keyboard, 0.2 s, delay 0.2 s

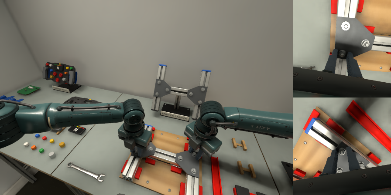R 188 462 268, 0 100 1, 55 1 -84, 24. L -41 462 277, 0 100 0, 90 0 -44, 24. Base. Camera 1382, 0 59 81, 100 0 0

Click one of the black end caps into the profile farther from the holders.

R> r13 L> r13
